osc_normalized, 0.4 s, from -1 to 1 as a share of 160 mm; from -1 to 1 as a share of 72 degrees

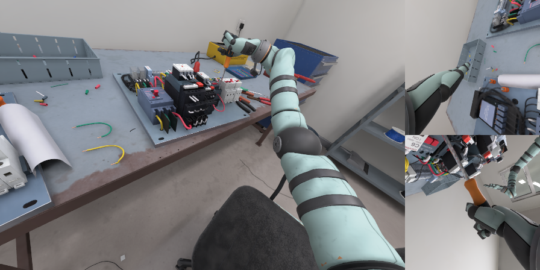R 827 -359 257, 93 29 23, -29 96 -3, 0, tips 46 67 67, 20 35 55, 7 33 56. L 674 208 233, -4 27 -96, -99 15 9, 25, tips 47 -87 63, 22 -121 81, 3 -129 86. Base. Head -28 15. Camera 346 -44 316, 61 -45 -65, -41 -88 24

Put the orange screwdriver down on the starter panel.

[0.003, -0.003, 0.051, 0.003, -0.002, 0.001, 1.00, -0.003, -0.005, 0.008, -0.022, 0.001, -0.010, 0.000, 0.000, 0.000, 0.003, -0.002, -0.002, 0.000, 0.000, 0.000, 0.38, 0.000, 0.000, 0.000, 0.000, 0.000, 0.000, 0.000, 0.000, 0.000, 0.000, 0.000, 0.000, 0.000, 0.000]
